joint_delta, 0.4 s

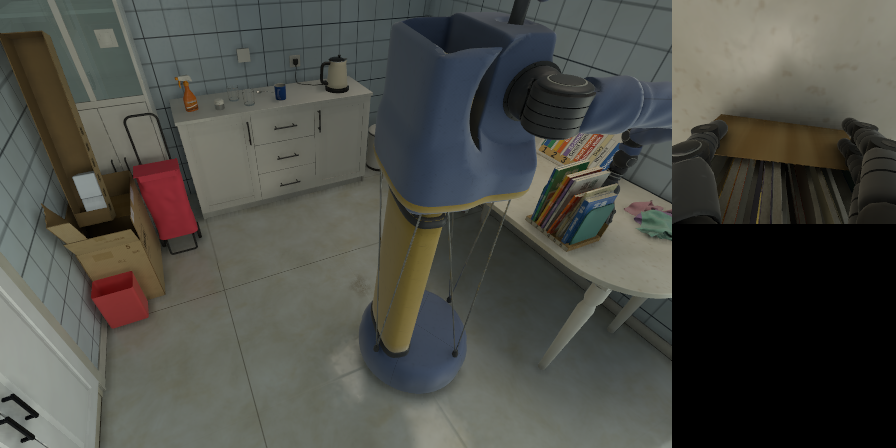R joints 92 8 -127 90 -58 12 -116, 687 25 810, -19 -4 -98, 29 -96 -2, 150, tips 0 -87 177, 15 86 178, -15 86 178. Torso joints 815. Base. Camera -606 -979 1754, 14 75 -64, 98 -18 1

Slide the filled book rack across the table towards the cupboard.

R497522503578499463537501t500500500i500500500m500499500
